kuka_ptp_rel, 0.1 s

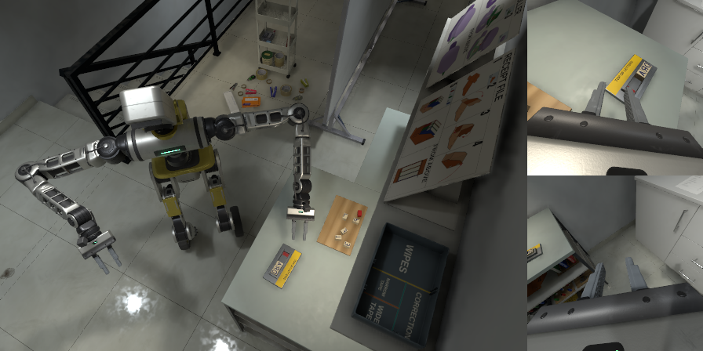R joints 72 87 -73 130 -119 40 34, 467 -271 233, 76 31 -57, 38 -93 0, 36. L joints 38 92 -70 104 -56 5 -43, 467 422 89, 78 -26 -57, -32 -95 0, 33. Torso joints 405. Base. Camera 960 202 1439, -51 9 -85, 23 97 -3

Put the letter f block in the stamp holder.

L: PTP_REL {A1 -8.68, A2 1.59, A3 6.83, A4 -0.05, A5 3.76, A6 -2.95, A7 -0.81}
